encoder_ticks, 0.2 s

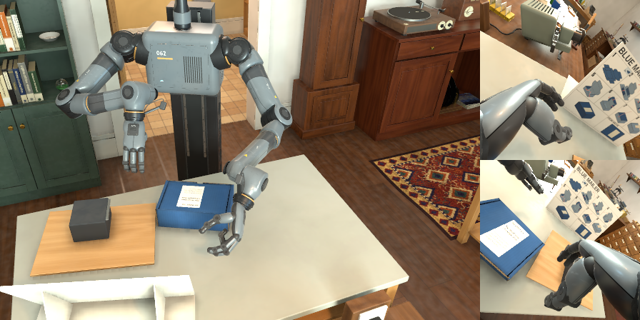R joints 45 42 -47 126 39 -102 63, 501 -62 992, -15 -9 -98, 98 12 -16, 71, tips 17 3 124, 28 90 125, 6 90 125, -16 90 121. L joints 35 39 -28 76 56 -37 94, 767 209 926, 39 -86 -33, -72 -51 48, 44, tips 17 -16 124, 26 -77 125, 6 -77 125, -13 -40 67. Torso joints 664. Base. Camera 1632 386 1829, -81 -9 -58, -11 99 1
2559,2524,1508,3486,2497,889,2762,71,17,3,124,28,90,125,6,90,125,-16,90,121,2443,2486,1727,2912,2688,1624,3113,44,17,-16,124,26,-77,125,6,-77,125,-13,-40,67,664,0,0,2048

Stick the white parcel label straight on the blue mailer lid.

2557,2527,1510,3489,2497,890,2760,71,17,3,124,28,90,125,6,90,125,-17,90,121,2417,2504,1745,2933,2676,1624,3131,44,17,-17,124,26,-78,125,6,-76,125,-13,-40,66,664,0,0,2029
